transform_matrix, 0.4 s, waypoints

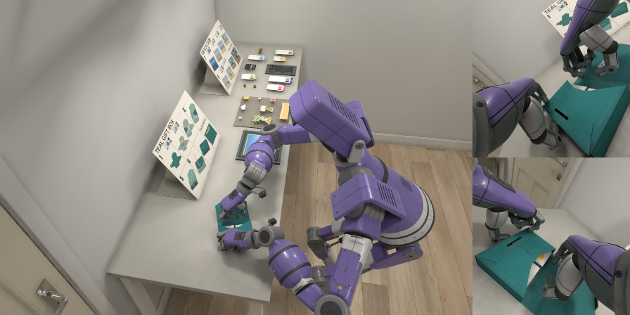R 507 61 23, -4 11 -99, 92 40 1, 13, tips 17 28 106, 17 67 108, 7 44 74, -10 40 66. L 512 179 18, 27 -6 -96, -93 22 -28, 28, tips 17 -17 107, 16 -77 107, 7 -43 74, -10 -40 66. Base. Camera 398 847 1163, 8 -70 -71, -100 -6 -4
right matrix: -0.394 0.918 -0.039 0.507 0.912 0.396 0.110 0.061 0.116 0.008 -0.993 0.023; gripper: 0.013; thumb: 0.017 0.028 0.106; index: 0.017 0.067 0.108; middle: 0.007 0.044 0.074; ring: -0.010 0.040 0.066
left matrix: -0.232 -0.934 0.273 0.512 -0.973 0.223 -0.063 0.179 -0.002 -0.280 -0.960 0.018; gripper: 0.028; thumb: 0.017 -0.017 0.107; index: 0.016 -0.077 0.107; middle: 0.007 -0.043 0.074; ring: -0.010 -0.040 0.066
base: 0.000 0.000 0.000

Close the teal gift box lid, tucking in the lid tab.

right matrix: -0.484 0.875 0.014 0.514 0.874 0.482 0.064 0.028 0.049 0.043 -0.998 0.061; thumb: 0.018 0.028 0.106; index: 0.017 0.067 0.107; ring: -0.010 0.040 0.065
left matrix: -0.227 -0.938 0.262 0.511 -0.974 0.219 -0.059 0.179 -0.002 -0.269 -0.963 0.012; gripper: 0.026; thumb: 0.019 -0.017 0.107; index: 0.016 -0.075 0.108
